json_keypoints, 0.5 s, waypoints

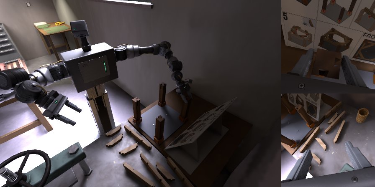R 556 -250 1315, 39 55 -73, 82 -58 0, 70. L 629 521 1056, 67 6 -74, 9 -100 0, 58. Base. Camera 1107 -238 1801, -65 42 -63, 57 82 -4
{"right": {"points": [508.8, -316.4, 1403.5, 519.1, -224.0, 1315.3, 592.5, -275.9, 1315.3]}, "left": {"points": [549.1, 513.3, 1144.7, 632.7, 481.9, 1055.6, 625.3, 559.6, 1055.4]}, "base": [0.0, 0.0, 0.000]}

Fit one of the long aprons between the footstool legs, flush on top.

{"right": {"points": [508.3, -316.8, 1403.6, 518.7, -224.4, 1315.4, 592.1, -276.3, 1315.5]}, "left": {"points": [526.5, 434.3, 1192.9, 607.4, 403.1, 1101.4, 600.2, 479.7, 1101.3]}, "base": [0.1, 0.0, 0.000]}
